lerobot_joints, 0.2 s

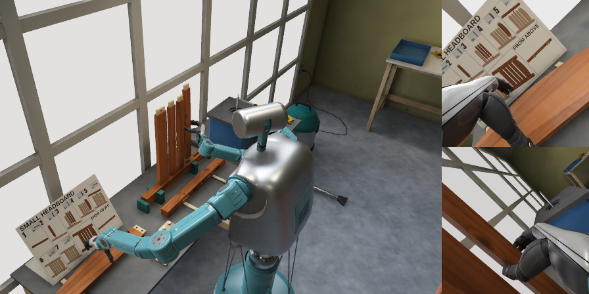R joints 42 19 -41 104 -51 -86 156, 640 -242 342, 100 -1 -1, -1 -100 0, 39, tips 14 20 124, 20 74 126, 4 74 125. L joints 53 62 -60 66 76 -33 0, 568 505 72, -1 0 -100, -100 1 1, 96, tips 15 21 118, 21 -114 119, 4 -115 121. Torso joints 242. Base. Camera -385 1175 1474, 40 -70 -59, -84 -53 6
{"right_j1.pos": 41.6, "right_j2.pos": 18.9, "right_j3.pos": -41.0, "right_j4.pos": 103.8, "right_j5.pos": -50.9, "right_j6.pos": -85.8, "right_j7.pos": 156.3, "right_grip.pos": 40, "right_thumb_x.pos": 14.1, "right_thumb_y.pos": 20.4, "right_thumb_z.pos": 124.4, "right_index_x.pos": 20.1, "right_index_y.pos": 73.6, "right_index_z.pos": 125.6, "right_middle_x.pos": 3.9, "right_middle_y.pos": 74.3, "right_middle_z.pos": 125.1, "left_j1.pos": 53.0, "left_j2.pos": 62.3, "left_j3.pos": -59.7, "left_j4.pos": 66.3, "left_j5.pos": 76.0, "left_j6.pos": -33.2, "left_j7.pos": 0.3, "left_grip.pos": 100, "left_thumb_x.pos": 14.9, "left_thumb_y.pos": 21.1, "left_thumb_z.pos": 118.2, "left_index_x.pos": 20.9, "left_index_y.pos": -114.2, "left_index_z.pos": 119.2, "left_middle_x.pos": 4.1, "left_middle_y.pos": -114.7, "left_middle_z.pos": 120.8, "t1.pos": 242.1, "forward.pos": 0.0, "left.pos": 0.0, "turn_left.pos": 0.0}

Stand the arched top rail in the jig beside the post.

{"right_j1.pos": 41.4, "right_j2.pos": 18.7, "right_j3.pos": -41.1, "right_j4.pos": 102.8, "right_j5.pos": -51.2, "right_j6.pos": -85.2, "right_j7.pos": 157.1, "right_grip.pos": 25, "right_thumb_x.pos": 18.2, "right_thumb_y.pos": 57.3, "right_thumb_z.pos": 111.4, "right_index_x.pos": 19.8, "right_index_y.pos": 48.2, "right_index_z.pos": 118.3, "right_middle_x.pos": 4.9, "right_middle_y.pos": 60.8, "right_middle_z.pos": 121.1, "left_j1.pos": 51.2, "left_j2.pos": 58.9, "left_j3.pos": -59.5, "left_j4.pos": 61.0, "left_j5.pos": 77.9, "left_j6.pos": -30.5, "left_j7.pos": -3.8, "left_grip.pos": 100, "left_thumb_x.pos": 14.8, "left_thumb_y.pos": 21.2, "left_thumb_z.pos": 118.2, "left_index_x.pos": 20.9, "left_index_y.pos": -114.1, "left_index_z.pos": 119.7, "left_middle_x.pos": 4.1, "left_middle_y.pos": -114.8, "left_middle_z.pos": 120.7, "t1.pos": 242.1, "forward.pos": 0.1, "left.pos": 0.0, "turn_left.pos": 0.0}
